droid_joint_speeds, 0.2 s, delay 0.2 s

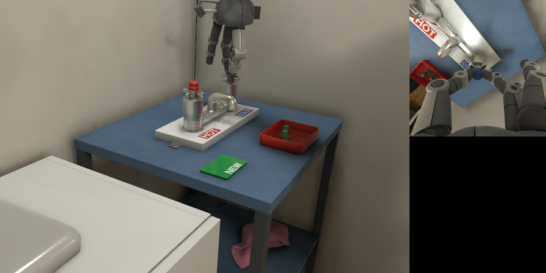R joints 0 42 -12 86 -6 62 2, 677 -95 136, 1 0 -100, 82 -57 1, 15, tips 0 -20 174, 30 98 175, 0 18 177, -30 98 175. Torso joints 789. Base. Camera 51 741 369, 59 -71 -38, -75 -66 4

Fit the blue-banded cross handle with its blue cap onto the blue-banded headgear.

[0.00, -0.01, 0.00, -0.01, -0.01, 0.02, 0.00, 1.00, 0.000, 0.000, 0.000, 0.000, 0.000, 0.000, 0.000, 0.000, 0.000, 0.000, 0.000, 0.000, -0.001, 0.000, 0.000, 0.00]
